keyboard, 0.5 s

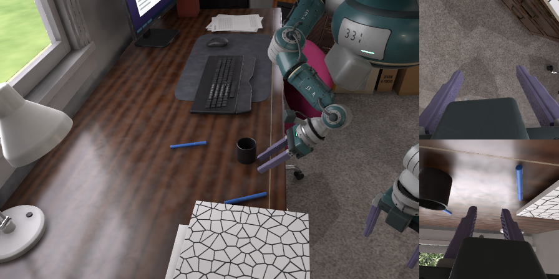R 99 631 644, -73 68 7, -11 -1 -99, 36. L 316 608 366, 0 100 0, -62 0 78, 80. Camera 1486, -5 64 77, 100 7 0

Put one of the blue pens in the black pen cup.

R> d3 f16 s39 q17 j1
